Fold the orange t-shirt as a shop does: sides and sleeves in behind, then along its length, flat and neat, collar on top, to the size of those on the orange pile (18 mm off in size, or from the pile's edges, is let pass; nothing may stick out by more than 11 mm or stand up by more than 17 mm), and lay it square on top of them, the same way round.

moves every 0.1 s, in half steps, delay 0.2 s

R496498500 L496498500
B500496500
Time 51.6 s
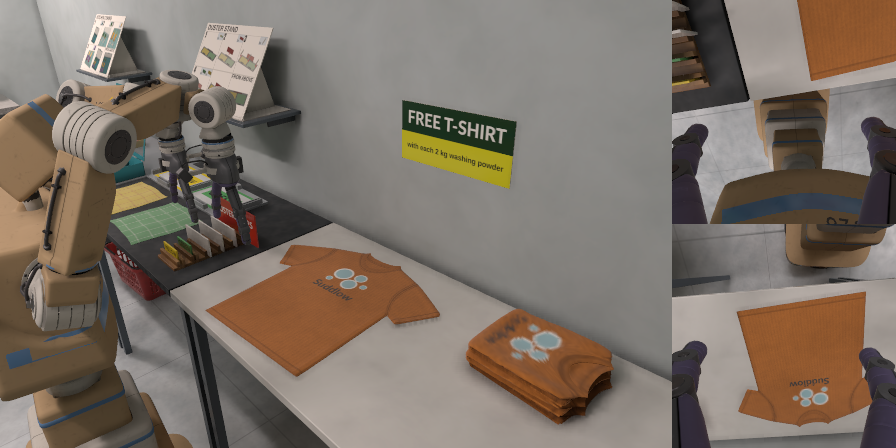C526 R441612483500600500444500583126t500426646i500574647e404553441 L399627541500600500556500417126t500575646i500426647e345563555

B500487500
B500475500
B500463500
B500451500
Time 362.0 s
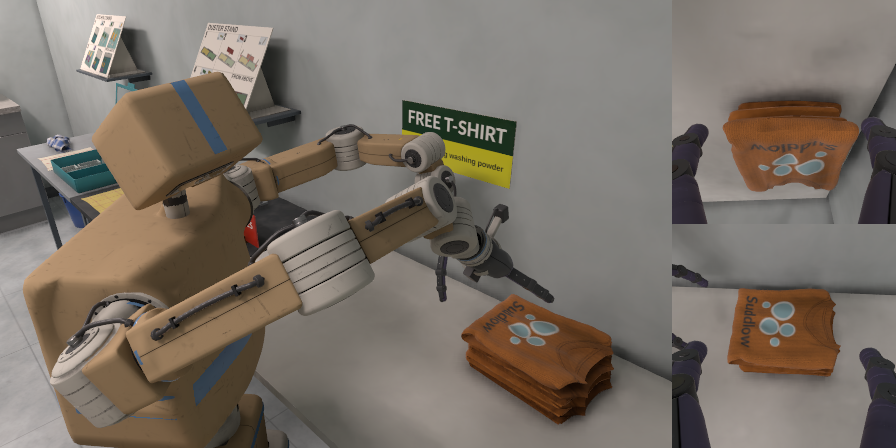C526 R568624442554569547566500425126t500426646i500574647e492569368 L563659497526592471575499566126t500575646i500426646e499594545

R482486489 L462454502e482466513
R484486488 L462456502e479466515
R482488489 L461458500e480466509
R482488489e493488495 L462458499e482472508
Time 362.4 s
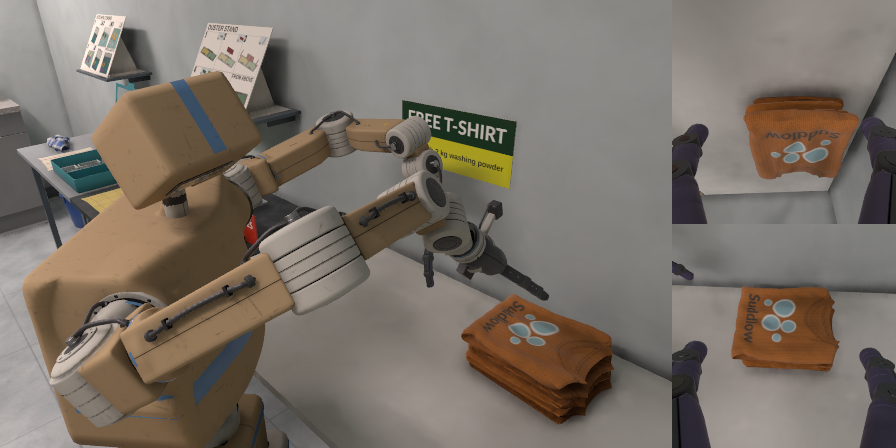C526 R565622440554569547566500425126t500426646i500574647e491567365 L555651498526592471575500566126t500575646i500426646e495587550

R485486490 L464460498e483474507
R486488492 L467462499e482472506
R488492491 L471466498e486478504
R491492492 L474472499e488482503
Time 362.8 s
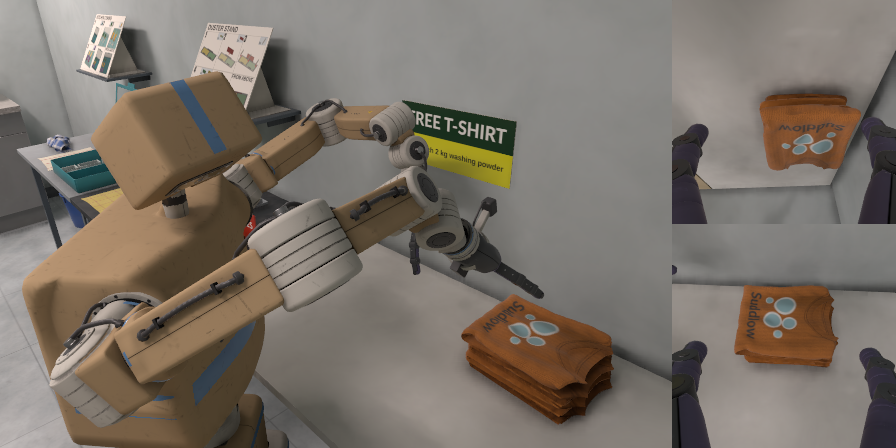C526 R563619439554569547566500425126t500426646i500574647e489564363 L548643498526592471575500566126t500574646i500426646e490581553

R494492494 L483484498e493486500
L492492498e501496497
Le504500495
hold
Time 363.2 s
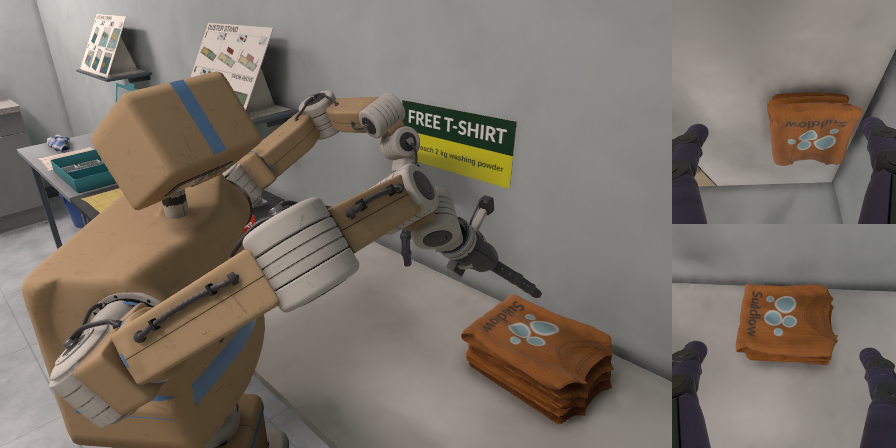C526 R561618438554570547566500425126t500426646i500574647e488563361 L544638498526592471575500566126t500575646i500426646e486577554

hold
hold
hold
hold
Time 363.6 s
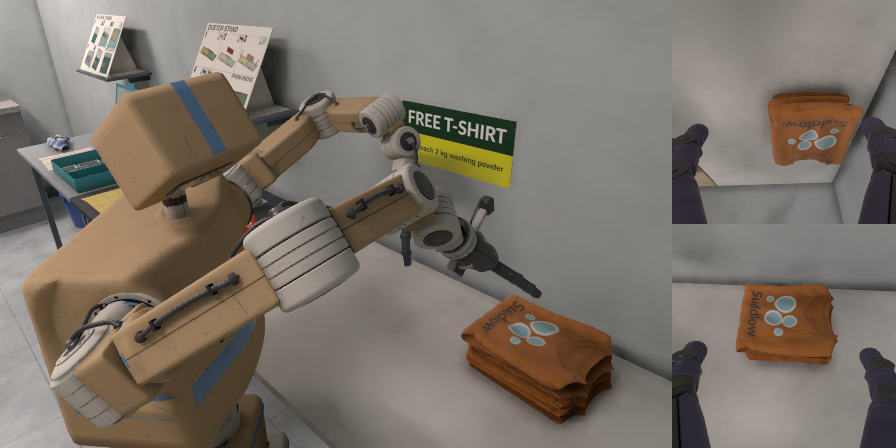C526 R561619438554570547566500425126t500426646i500574647e488563361 L544638498525592471575500566126t500575646i500426646e486577554

hold
hold
hold
hold
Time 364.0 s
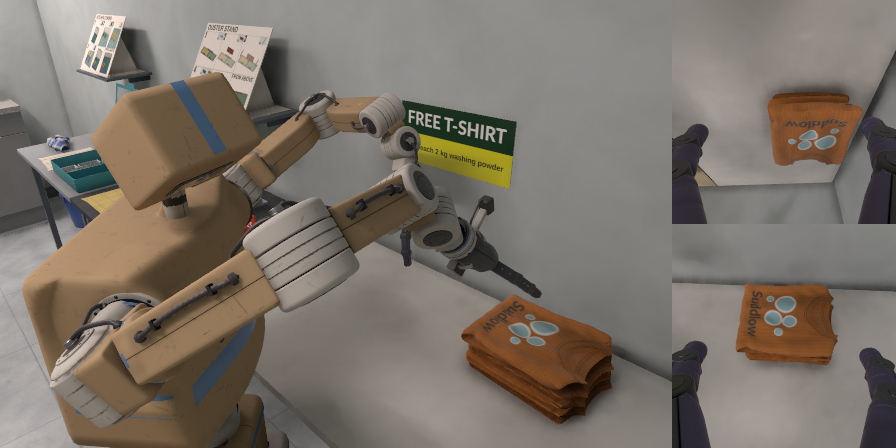C526 R561619438554570547566500425126t500426646i500574647e488563361 L544638498525592471575500566126t500575646i500426646e486577554

hold
hold
hold
hold
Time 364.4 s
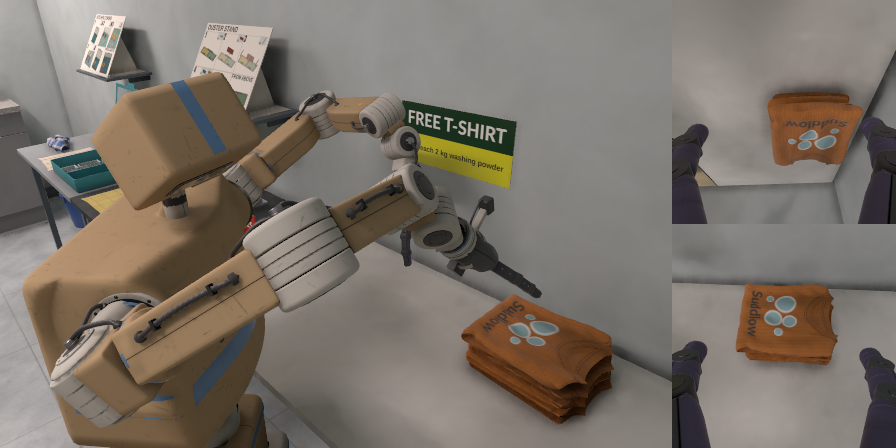C526 R561619438554570547566500425126t500426646i500574647e488563361 L544638498525592471575500566126t500575646i500426646e486577554

done
